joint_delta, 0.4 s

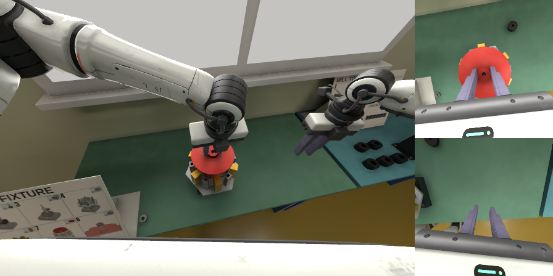R joints 98 68 -105 109 -90 82 -140, 423 -345 177, 0 0 -100, 0 -100 0, 31. L joints 107 7 -105 109 -92 78 -67, 395 -12 216, 25 6 -97, 21 -98 0, 35. Torso joints 401. Base. Head 1 52. Camera 145 1 603, 62 1 -79, 2 -100 0

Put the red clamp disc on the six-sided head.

R500500500501500500500500 L473492474498465480515490 B500500500
